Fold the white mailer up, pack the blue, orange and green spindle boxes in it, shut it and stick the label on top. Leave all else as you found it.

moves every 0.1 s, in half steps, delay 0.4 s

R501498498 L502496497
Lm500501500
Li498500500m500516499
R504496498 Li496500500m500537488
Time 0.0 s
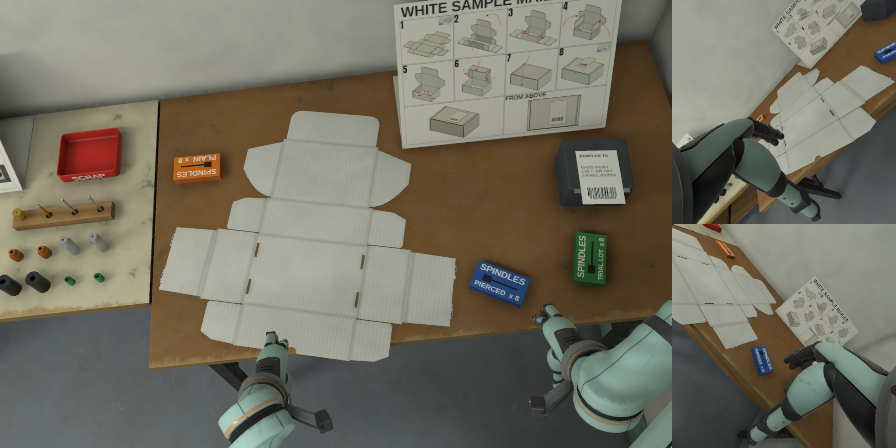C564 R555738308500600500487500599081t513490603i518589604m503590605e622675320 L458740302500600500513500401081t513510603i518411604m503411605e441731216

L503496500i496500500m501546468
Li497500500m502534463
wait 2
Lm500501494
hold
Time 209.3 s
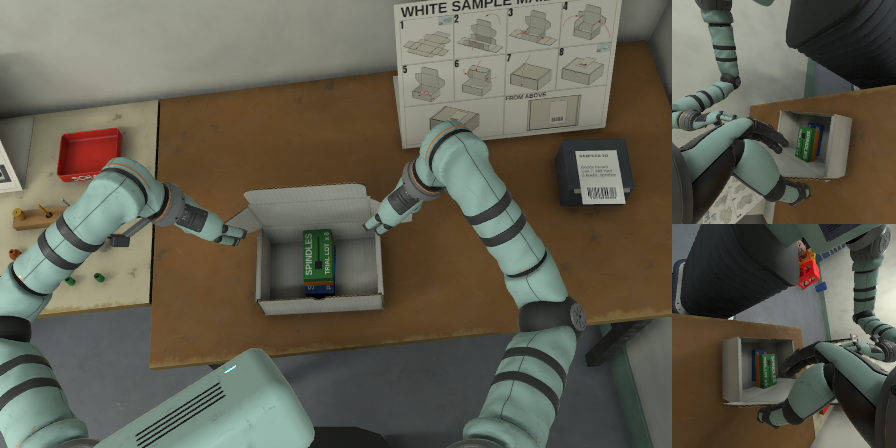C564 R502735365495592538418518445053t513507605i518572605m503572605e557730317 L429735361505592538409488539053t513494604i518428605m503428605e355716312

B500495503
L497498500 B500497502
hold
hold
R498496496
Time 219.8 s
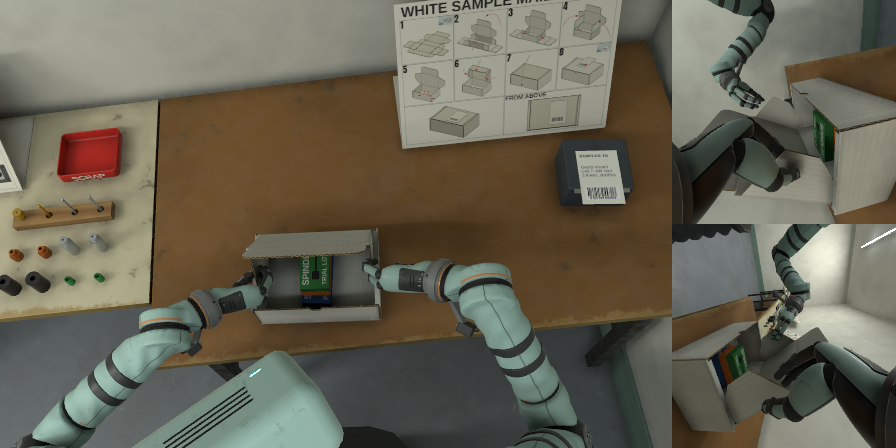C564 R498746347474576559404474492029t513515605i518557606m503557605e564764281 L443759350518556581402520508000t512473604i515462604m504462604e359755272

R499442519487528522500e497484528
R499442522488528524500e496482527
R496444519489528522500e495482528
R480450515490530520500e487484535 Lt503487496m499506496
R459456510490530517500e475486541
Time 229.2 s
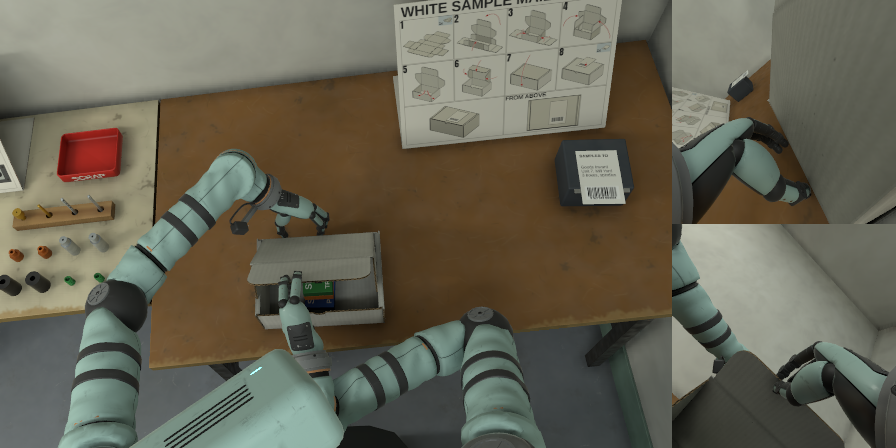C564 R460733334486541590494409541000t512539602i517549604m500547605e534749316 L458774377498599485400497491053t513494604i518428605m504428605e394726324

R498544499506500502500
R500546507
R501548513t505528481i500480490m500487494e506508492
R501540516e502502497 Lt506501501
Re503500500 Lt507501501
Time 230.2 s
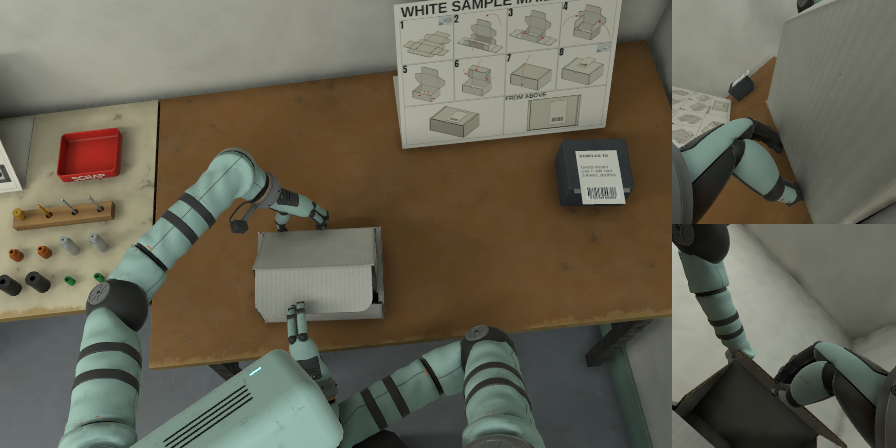C564 R460751330485524596496403524000t513536603i517546603m503549605e536754311 L458774377498599485401497490053t509493604i516428605m504428605e395726325

R499530522491502499500t499499500i499500500m500501500 L500494493t503492500i501507500m500504500
R498532523487500498500t499500499i500501500 L500492493t503482498i501513499m500507499
R499530522482500497500t500502498i500502500m500501500 L502492494t503477496i500516498m500507498
R501526523477500498500 L502492494t502487498i501508499m500503499
R501522526472500497500t500505498i500501500 L501490496t501501500i501499500m500498500
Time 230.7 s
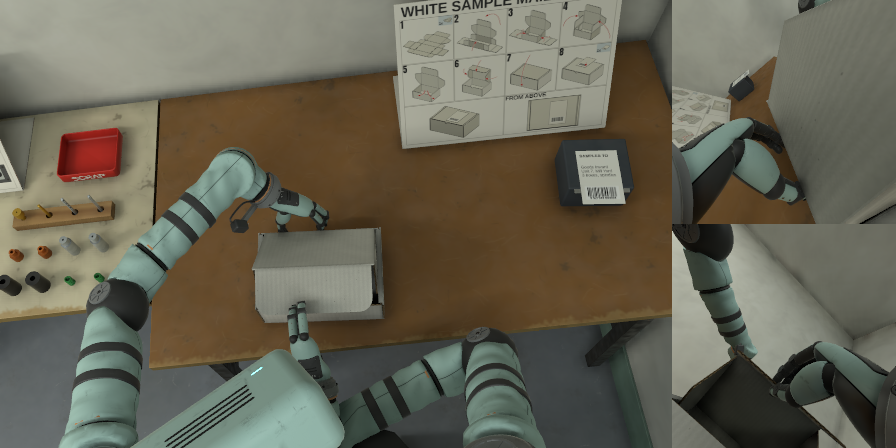C564 R460754331486526596496403525004t513533605i518547603m504551605e536755310 L458774377498599484401497490052t511493605i517429605m504428605e395726325

R501518526469500495500t500502500i500502501m500499500e509486511 Lt500510502i501494501m500496501
R501512523471500496500t500498501i499505502e508484513 L500492497t500512502i501493501m500496501
R501504513484500498500t500503499i499500501m500499500 Lt500510501i501494500
R500500503t500496501i500500501m500499501 Lt500507500i501495500m500498500
Lt500505500i501495500m500498500
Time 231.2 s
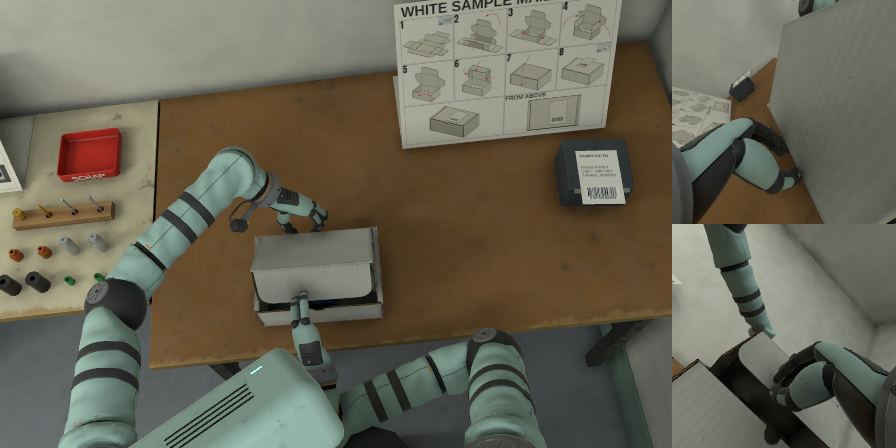C564 R460763337487544589493410543005t513533603i518549603m504553605e538755310 L458773377498599484401497490028t513477603i517439605m504434604e394726325

Rt500495501 Lt500504500
L500494497
Ri500501500m500501501 L495484497500496500500t500502500
L494472491500494500500i500497500
L505462476501502498500t500502500m500499500
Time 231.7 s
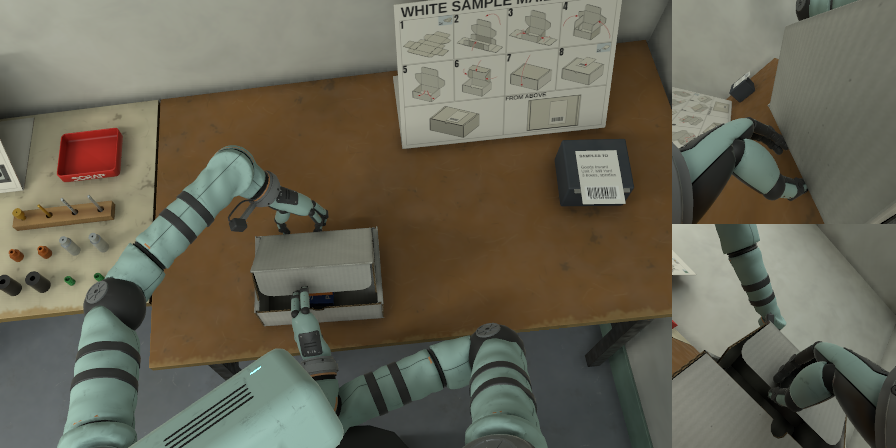C564 R460764340487553584492415552008t513530604i518550605m504550605e539754311 L458772377498599484401497490045t512489604i517433605m504430605e394725325

Rm499502501 L513454458501508498500
L512448445t501502500i501499500
L507446439
L502446438497502500500
R503498500500498500500 L502452445
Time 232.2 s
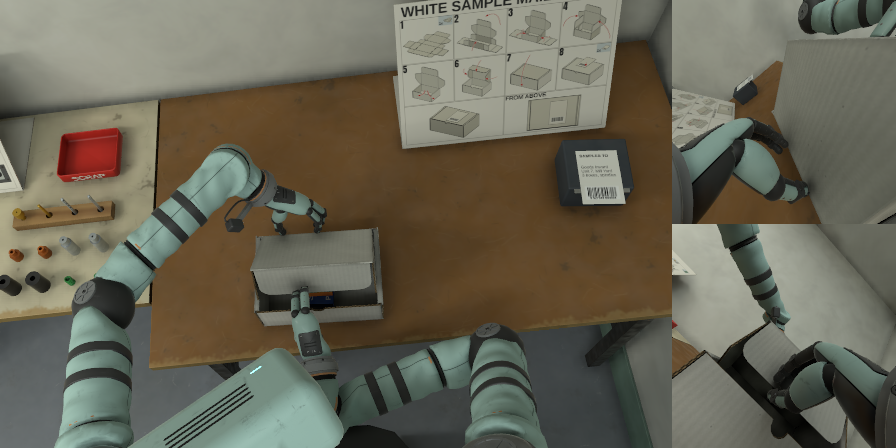C564 R460764340487553584492415552010t513528604i518551605m504550605e539754311 L458766374499599485401497490050t512492604i517429605m504429605e390724324

R505498496500494500500m500503501 L503474465i502500500
R507500493500494500500 L503496482498502499500
R507500493500496500500 L503512490501502498500
R503500492m500504502 L501520491504500501500i502500500
R500500490 L501524488506500502500
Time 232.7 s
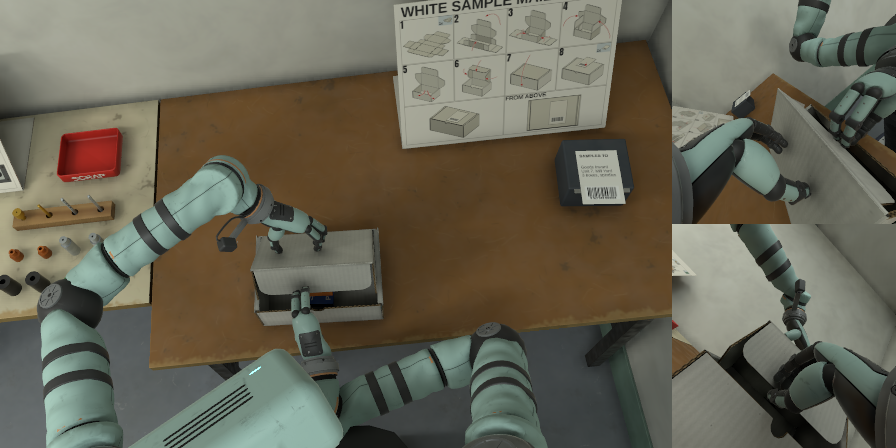C564 R460764339486553584491415552010t513528604i518551605m503550605e539753311 L459753359499599485400497491052t513493604i517428605m504428605e380718322

R501500488m501504502 L501524488507500500500
R501498488 L501520488506500502500i500499501
R506494482 L500520486506500502500
R522490466500498500500m500505502 L501524481506502502500
R541486460500496500500m499501500e537498492 L502526477506502502500
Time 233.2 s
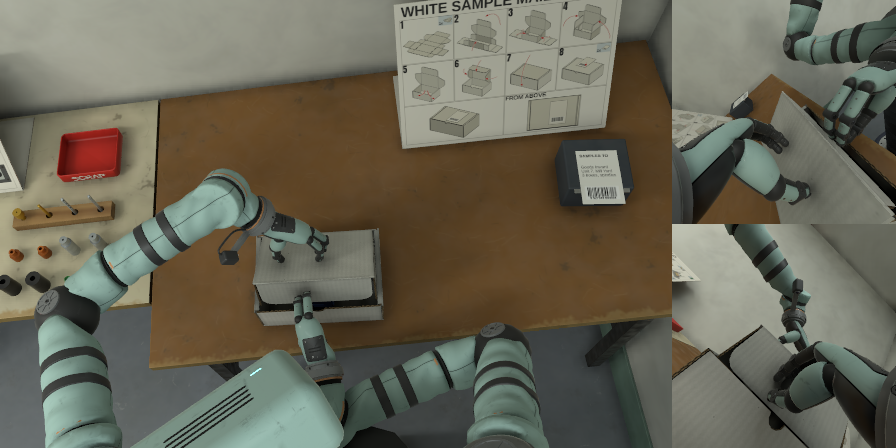C564 R461765337484553584490415552010t513528604i518551605m503550605e541753311 L460756356499599488400498492052t513493604i519428605m504428605e378721321

R567488479500494500500m499498499e565474502 L503526475509500501500
R588490501500494500500e590452508 L503526475509500501500
R595492511500494500500m500498499e599436506 L501528478506500502500
R597492512502494501500e596426500 L500526483506500502500
R597492512502494501500e592418495 L501514491i500501499
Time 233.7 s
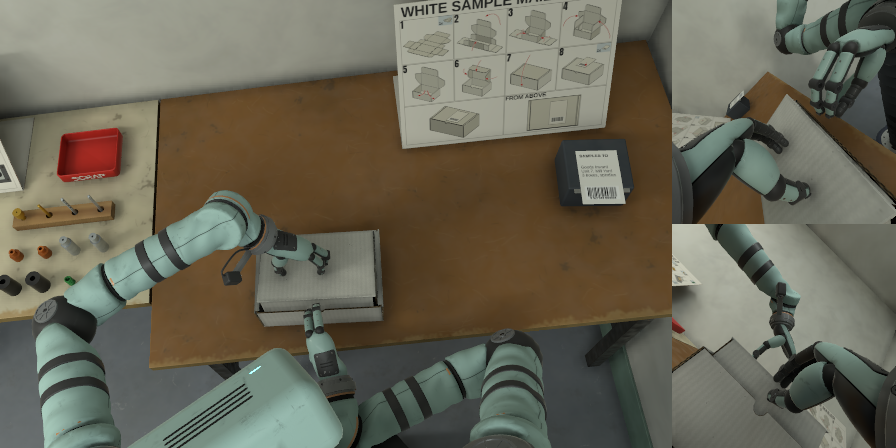C564 R468763330483553583489415552012t513528604i518551605m503553606e545754309 L460763352499600495400498492053t513493604i518427606m504428605e376725318

R595492511500494500500e585412487 Le499498502
R594492513500494500500e578408480 L500498497
R582492512500496500500e565418475 Lm500499501
R547494504500498500500
R513498499
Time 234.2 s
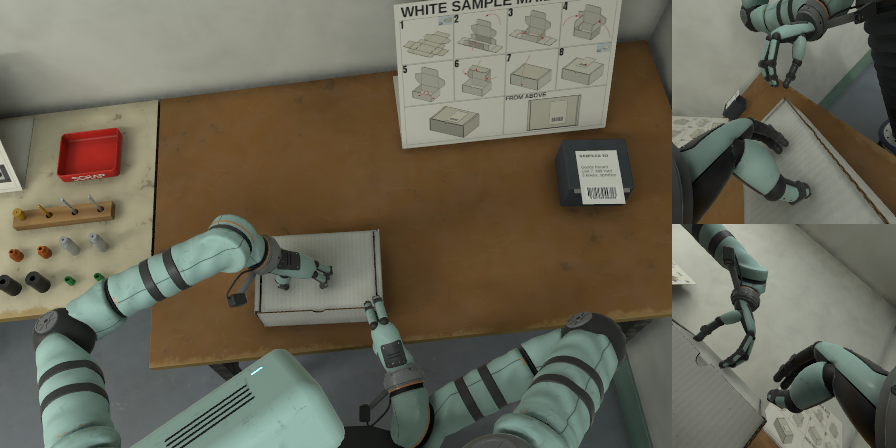C564 R494762333477553582486415551011t513528604i518551605m503551605e571736309 L460769348498600500400498491052t513493604i518428605m504429605e374729315

Lm500498500
hold
hold
hold
R497498498
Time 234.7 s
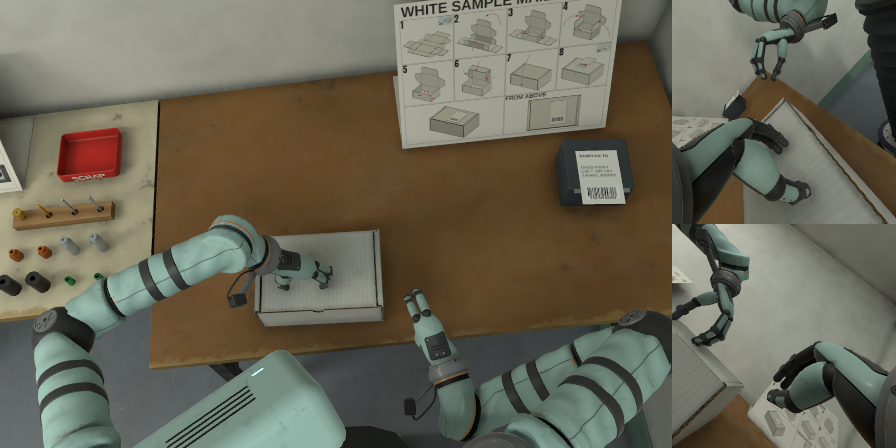C564 R507761335474553581484415550011t513528604i518551605m503551605e585720305 L460768348498600500400498492052t513493604i518428605m503429605e374728315

hold
hold
hold
Re510508485
Re522522462 Lm500499501
Re528530446
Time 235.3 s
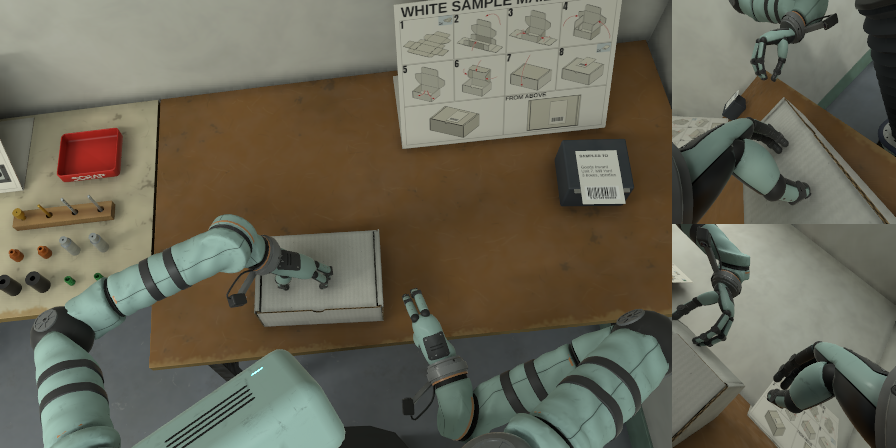C564 R507761335474553581484415550011t513528604i518551605m503551605e584721305 L460768348498600500400498492052t513493604i518428605m504428605e374728315

Re525532441
Re521534439
Re517536438 Lm499499500
Re514536436
Re509532443
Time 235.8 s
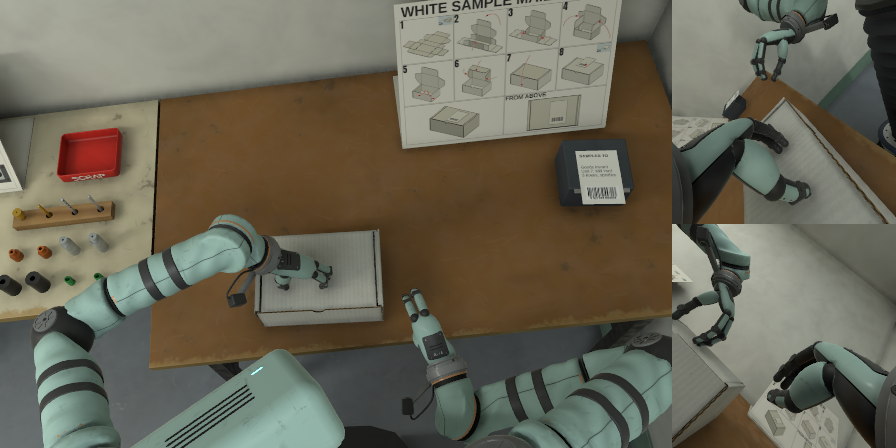C564 R507761335474553581484415550011t513528604i518551605m503551605e588725298 L460768348498600500400498492052t513493604i518428605m504428606e373728315

Lm500499500
hold
hold
R538488519501508498500t500496500i500504500m500504500 L491460499t500496500i500504500m500503500
R579478541502516497500t500493500i500507500m500507500 L480426500t500491500i500510500m500509500
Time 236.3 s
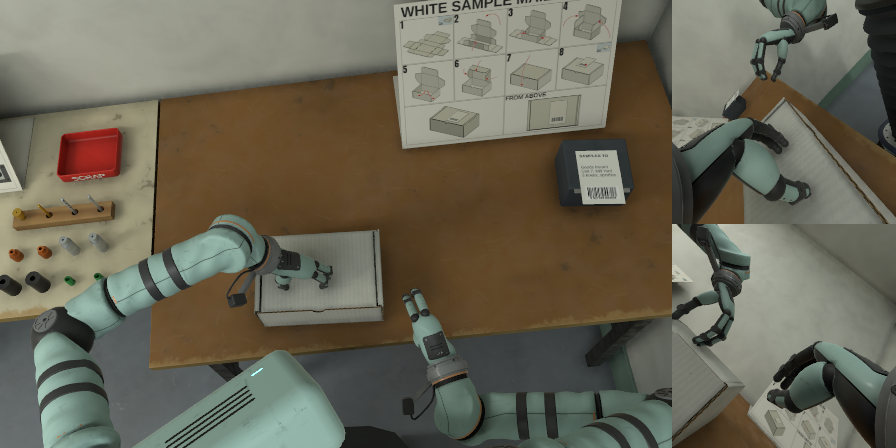C564 R507761335474553581484415550011t513528604i518551605m503551605e593735281 L460768348498600500400498492053t513493604i518428605m503428605e374728315

R592474546503518495500 L458442517501494498500t500488500i500512500m500512500
R594476544503520495500t500496500 L434476534500486497500t500496500i500502500m500501500
R595478543503522495500e521442488 L421492542500482497500t501485497i499509499m500504499
R596482541503522495500e517444490 L419494545500482497500t500498500i500503500m500505500
R599490534503522495500e513452485 L420494546500482497500t499499500m500505500
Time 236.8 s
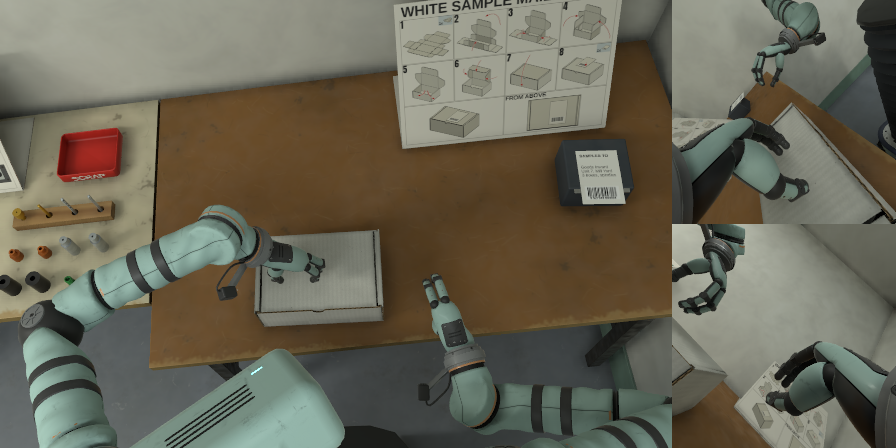C564 R518758342481552583486415551020t513524604i518556605m503556605e596729278 L457759349498600500400498491041t513488604i518435605m503433605e371723316

R604496527503522495500e510460483 L425494543502484497500t500496500i500503500m500502500
R606498524505522493500e506470485 L454496524503490500500t501481495i499512497m501505498
R603500524505524493500e504478491 Lt500497500i500502500m500502500
R604508527503524495500 Lt499507501i500495501m500500501
R603516531503522495500 L501498498500500500500m500498501
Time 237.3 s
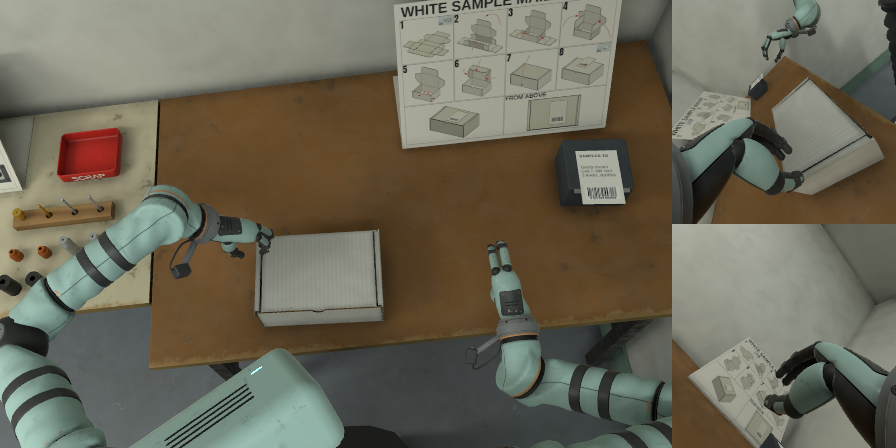C564 R546755353499551586492414551024t513521604i518558605m503558605e602713274 L436757362501600500403501475026t513479604i518442605m503440605e361720309

R600516532503522495500 Lt500507501
R600516532503522495500
R600518529503522495500e495518514
R593522532502522494500
R556552535501514496500
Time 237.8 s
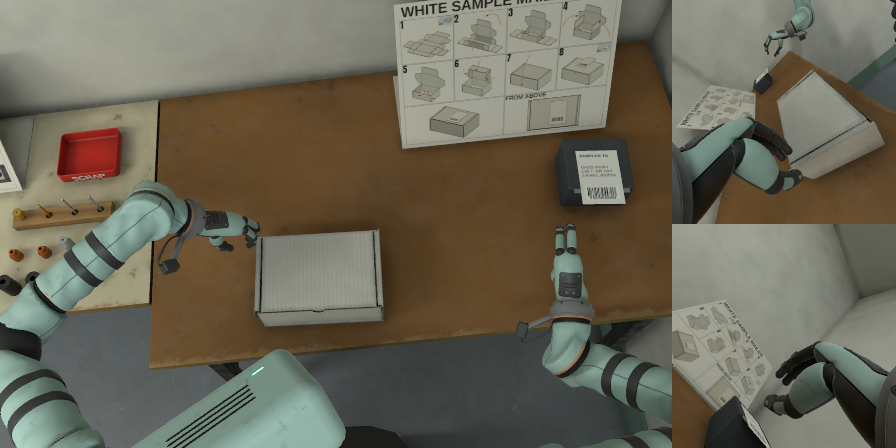C564 R575758361519547586497413548024t513521604i518558605m503558605e603707271 L432757364501600501404502472024t512478604i518442605m503442605e358719307

R519576536
R501552523
R497516508
hold
hold
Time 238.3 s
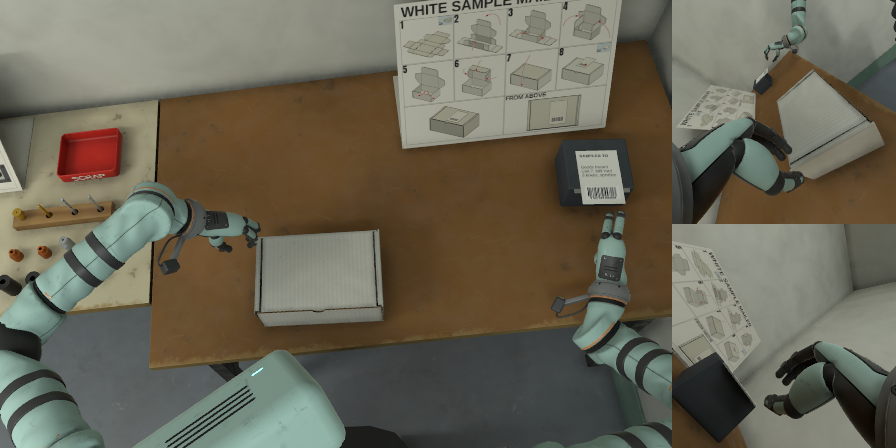C564 R597768371533544583501412547024t513521604i518558605m503558605e602715274 L432757364501600501404502472026t513480604i518442605m504441605e358719307

hold
hold
hold
L497498500
hold
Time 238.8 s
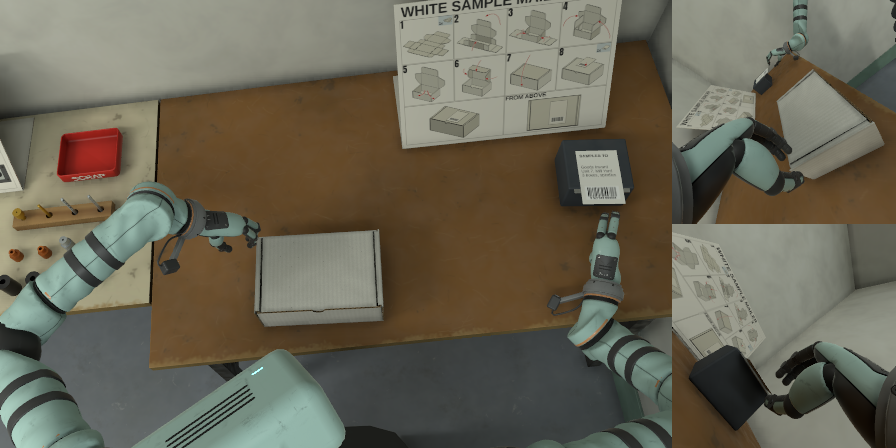C564 R597773373534544583501412547024t513521604i518558605m503558605e599722276 L432757364501600501404502472026t513480604i518442605m504441605e358719307

hold
hold
R500496514
R501496530
R501496537
R501496537
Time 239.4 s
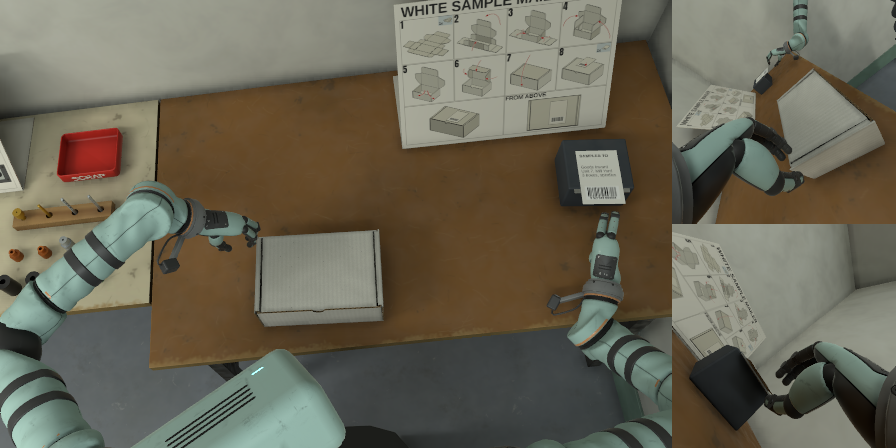C564 R597773373534545583502412547024t513521604i518558605m503558605e599722276 L432757364501600501404502472026t513480604i518441605m504441605e358719307

R501496537e486508530
R500496532
R499494519
hold
hold
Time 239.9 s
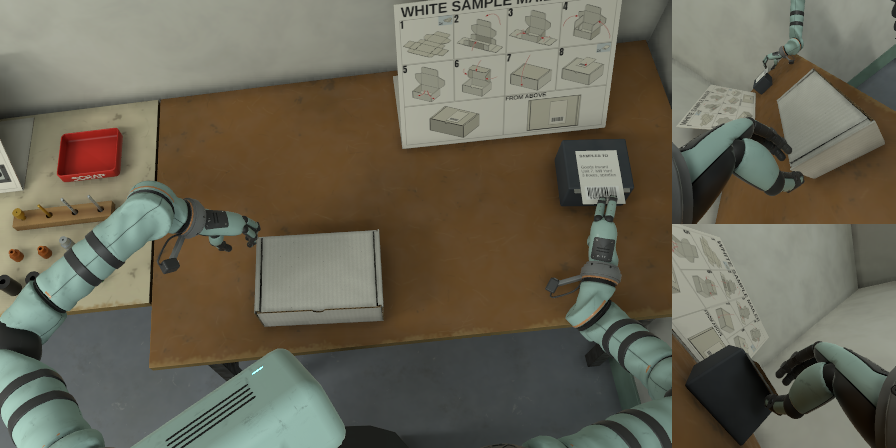C564 R597773383534545583501412547024t513521604i518558605m503558605e597725281 L432757364501600501404502472026t513480604i518441605m504441605e358719307

R500496497
Rt500503500i500498500m500497500
Rt500505500i500496500m500495500
Rt500505500i500496500m500495500
Rt500504500i500496500m500495500
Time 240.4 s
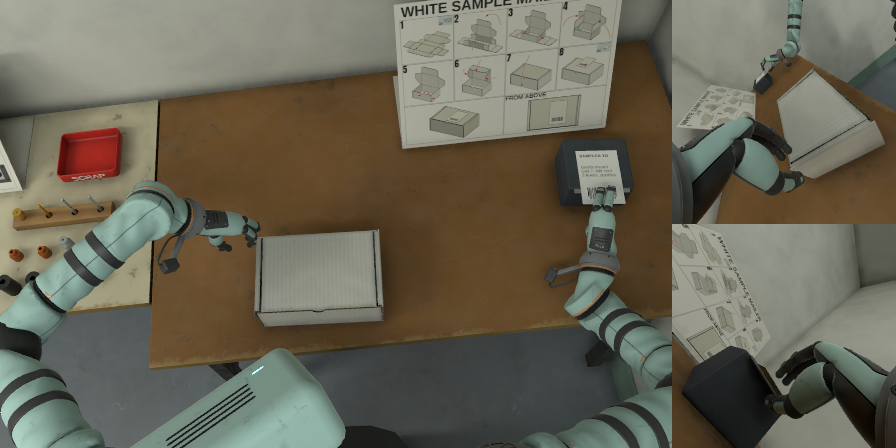C564 R597773386534545583502412547024t513521604i518558605m503558605e595726285 L432757364501600501404502472026t513480604i518441605m504441605e358719307

Rt500504500i500496500m500495500
Rt500504500i500496500m500495500
Rt500504500i500496500m500494500
Rt500504500i500495500m500494500
Rt500504500i500495500m500494500
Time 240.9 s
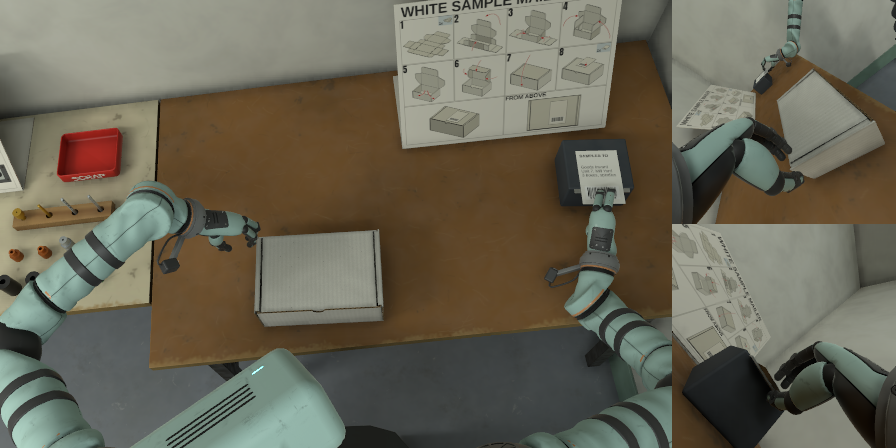C564 R597773386534545583502412547013t513527604i518553605m503552605e595726285 L432757364501600501404502472026t513480604i518442605m504441605e358719307

Rt500504500i500495500
Ri500495500m500499499
Rt500504498i500498499m500498498
Rt501509497i499495498m501496498
Rt501514495i499492496m501495498
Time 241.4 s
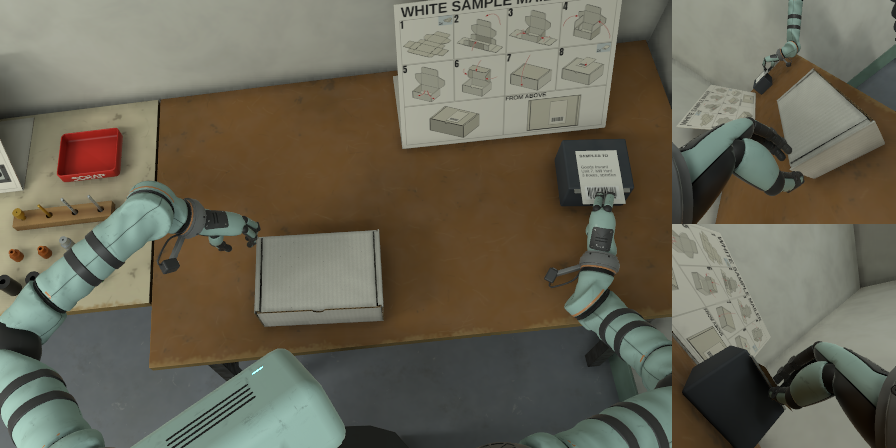C564 R597773386534545583502412547001t513532605i518546605m503544606e595726285 L432757364501600501404502472026t513480604i518441605m504441605e358719307

Rt501513495
Rm500494497
hold
hold
hold
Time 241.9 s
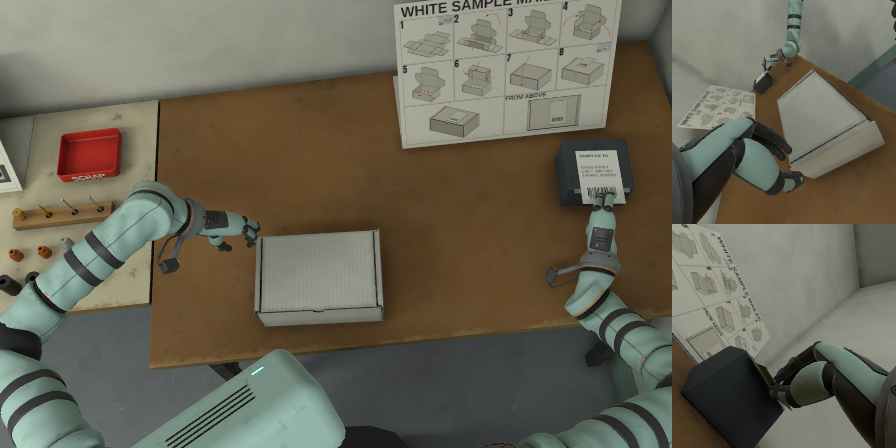C564 R598773386534544583501412547000t513534604i518545605m504544606e595726285 L432757364501600501404502472026t513480604i518441605m504441605e358720307

R499494492
R498490486
R498486479
R496478470
R496472468
R498470472
R499464474
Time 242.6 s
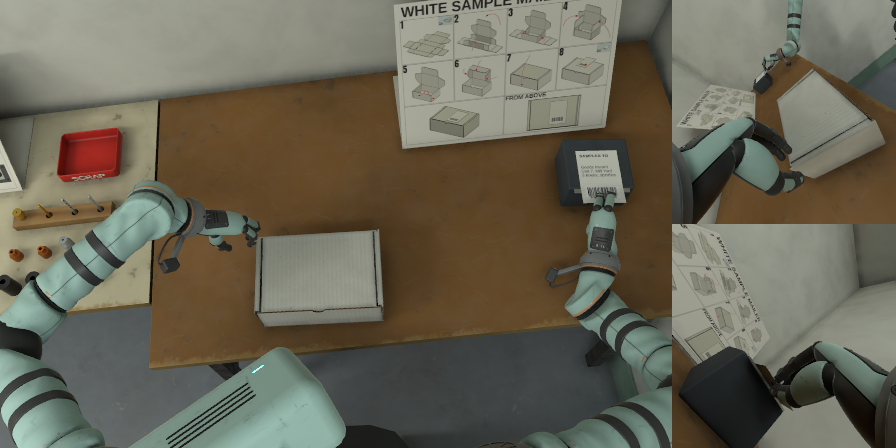C564 R597772386534544583502412547000t513535604i518545605m503543605e596725284 L432757364501600500404501472026t513480604i518442605m504441605e358720307

R500456473
R498444472
R499434474e513440482
R498426479
R498424486
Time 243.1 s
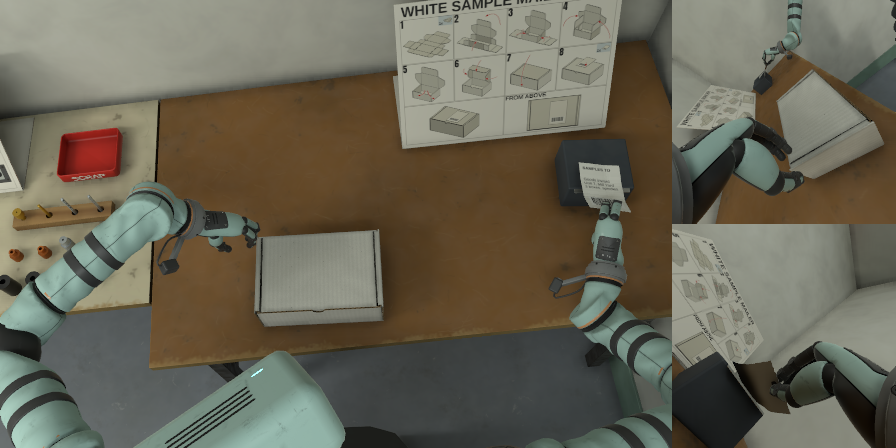C564 R597765378534545583502412547000t514535604i518544605m503542605e600718278 L432757364501600501404502472026t513480604i518441605m504441605e358720307

R497452493t500509496
R500482497
hold
hold
R455494490500498500500
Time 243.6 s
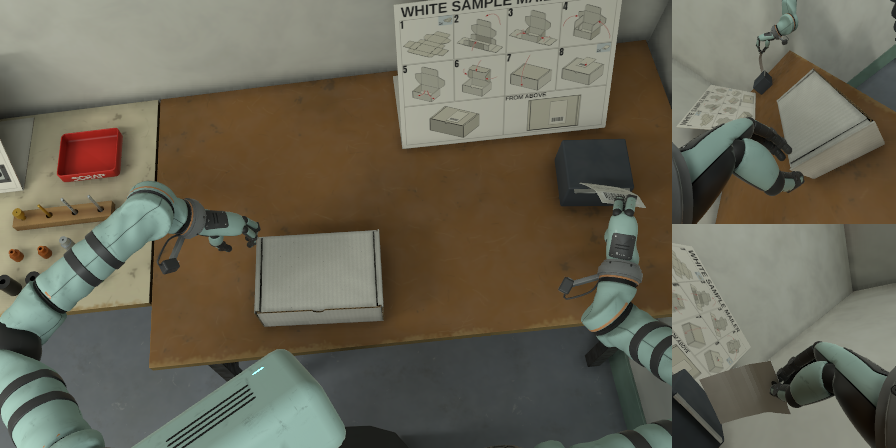C564 R597746372534545583502412547000t514535604i518544605m503542605e603700272 L432757364501600501404502472026t513480604i518441605m504441605e358720307

R411490481
R395488479
R393488481e496530519
R396488480502498501500e493538524
R396490480e490548527
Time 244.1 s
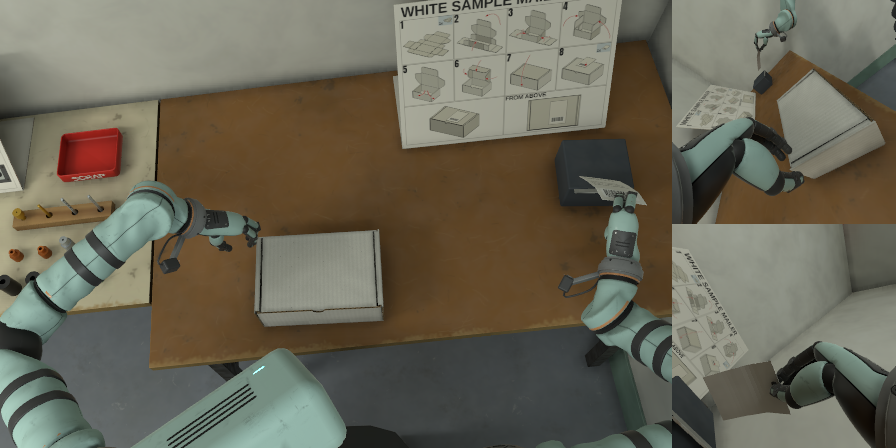C564 R593746372533545583501412547000t514535603i518544605m503542605e603700272 L432757364501600501404501472026t513480604i518441605m504441605e358720307

R397494479500496500500
R396496480
R396496480
R397496479e459580544
R397498479501498498500e449576547
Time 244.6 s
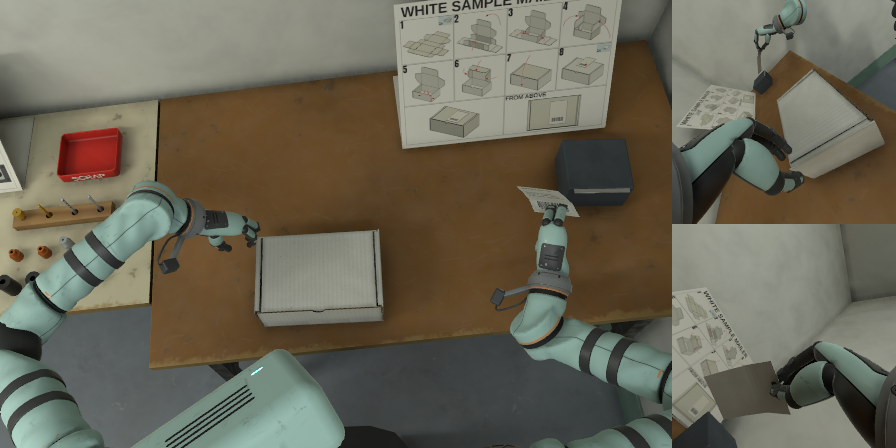C564 R562744366532545583501412547000t514535603i518544605m503542605e601713279 L432757364501600500404502472026t513480604i518441605m504441605e358720307

R396498480e440578546
R396496480500496500500e430578543
R397498479e421572542
R397498479e412566541
R397496479502498501500e407558534
